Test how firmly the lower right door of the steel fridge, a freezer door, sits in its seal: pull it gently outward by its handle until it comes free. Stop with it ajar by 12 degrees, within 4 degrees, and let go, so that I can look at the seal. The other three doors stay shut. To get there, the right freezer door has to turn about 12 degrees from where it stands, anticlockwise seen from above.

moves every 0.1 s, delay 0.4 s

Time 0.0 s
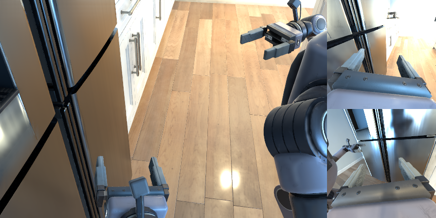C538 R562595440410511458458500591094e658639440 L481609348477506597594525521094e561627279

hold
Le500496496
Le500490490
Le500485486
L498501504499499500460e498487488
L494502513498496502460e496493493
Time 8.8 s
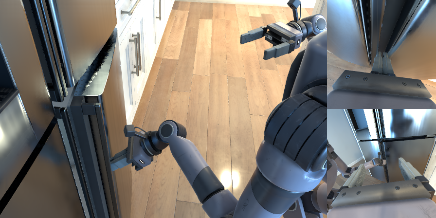C538 R562595440410511458458500591094e658639440 L461665393418557497496499600005e541647333

hold
hold
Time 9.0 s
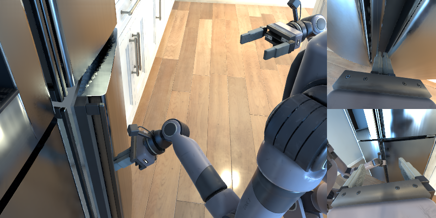C538 R562595440410511458458500591094e658639440 L462665393418557496494499600005e542647333

hold
hold
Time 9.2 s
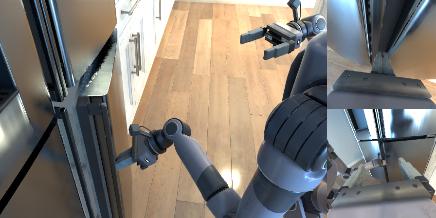C538 R562595440410511458458500591094e658639440 L463665393418557495493499600005e543648334

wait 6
L501500500499501500495
hold
L502500500
L503500500
L506500500
L508500500
L513500501
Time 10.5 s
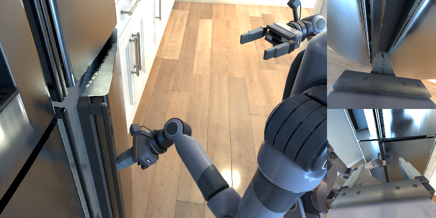C538 R562595440410511458458500591094e658639440 L464665393418557495493499600005e543648334

L517500501
L517500501
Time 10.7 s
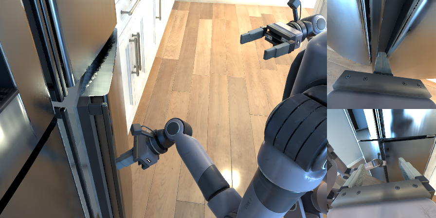C538 R562595440410511458458500591094e658639440 L464665393418557495494500600000e543648334

L514500501
L508500501
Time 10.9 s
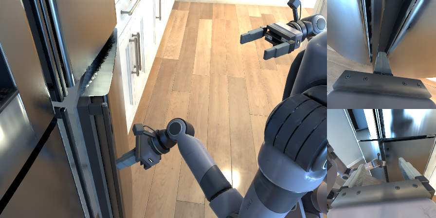C538 R562595440410511458458500591094e658639440 L466665393418557495494500600000e545648333

hold
hold
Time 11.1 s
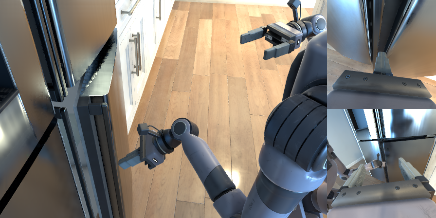C538 R562595440410511458458500591094e658639440 L469665393418557495494500600000e547648333

hold
L508500500501502498540
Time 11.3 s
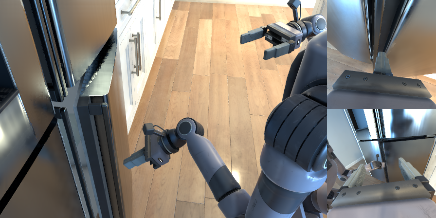C538 R562595440410511458458500591094e658639440 L472665393418557495494500600000e549648333

L517500501501505495540
L527500502500508492540e510500489
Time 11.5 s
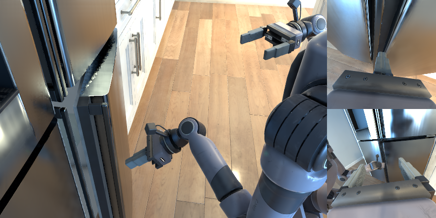C538 R562595440410511458458500591094e658639440 L473665393418557495494500600000e549648333

L533500502499509491540e511500488
L534500502499509491540e509500487
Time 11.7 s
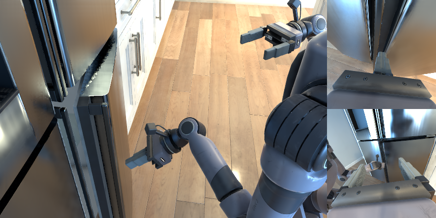C538 R562595440410511458458500591094e658639440 L473665393418557495494500600000e549648333

L534500502499509491540e505499488
L525500501499507493524e500499490
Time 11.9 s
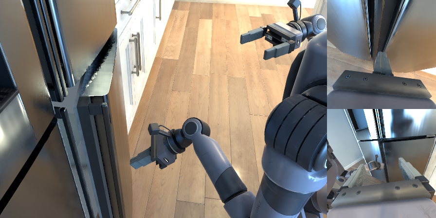C538 R562595440410511458458500591094e658639440 L478665394421561499499500600015e551648331

L516500501500505495500e497500493
L508501500e497500496
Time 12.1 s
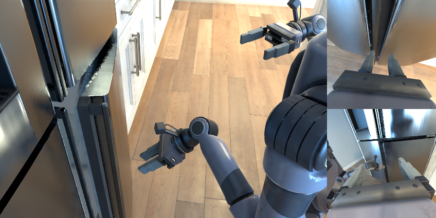C538 R562595440410511458458500591094e658639440 L486665394425566504506500600054e553648329

hold
hold
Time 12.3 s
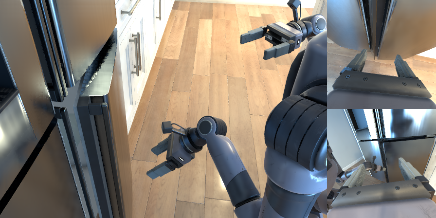C538 R562595440410511458458500591094e658639440 L492665394430571508512500599093e555648326

hold
hold
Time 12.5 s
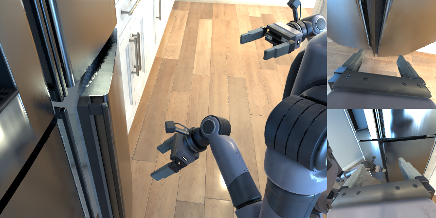C538 R562595440410511458458500591094e658639440 L495665395432573511515500599094e554648324

hold
hold
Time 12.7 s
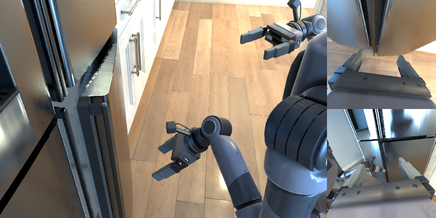C538 R562595440410511458458500591094e658639440 L495665395432573511515500599094e554648324

hold
hold
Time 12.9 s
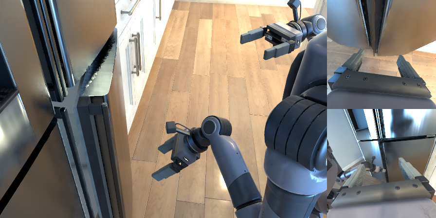C538 R562595440410511458458500591094e658639440 L495665395432573511515500599094e554648324

hold
hold
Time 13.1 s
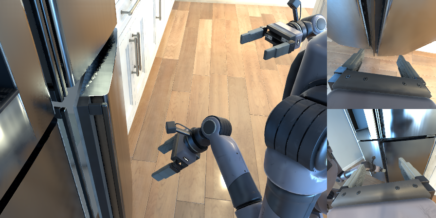C538 R562595440410511458458500591094e658639440 L495665395432573511515500599094e554648324

hold
hold
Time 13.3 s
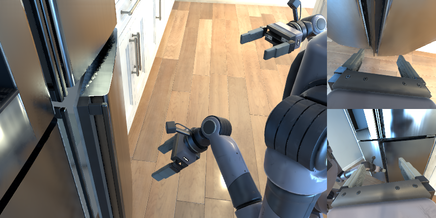C538 R562595440410511458458500591094e658639440 L495665395432573511515500599094e554648324

done
